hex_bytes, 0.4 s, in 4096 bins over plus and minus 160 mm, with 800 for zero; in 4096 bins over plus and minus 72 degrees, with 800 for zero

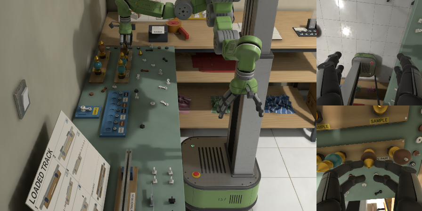R -181 916 1959, 0 100 1, 8 -1 100, 20, tips 19 -18 131, 18 18 131, -18 16 131, -18 -17 130. L 295 807 1162, 0 100 0, -100 0 -7, 126, tips 18 74 147, 18 -74 147, -18 -74 147, -18 74 147. Base. Camera 1016, 0 56 83, 100 1 0

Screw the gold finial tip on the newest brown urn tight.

81C79F7FA7FB7F7ACBF938008447E48007B87DA8007BC7E38008447E3800800800800800800000800800800800800800800800800800800800800800800
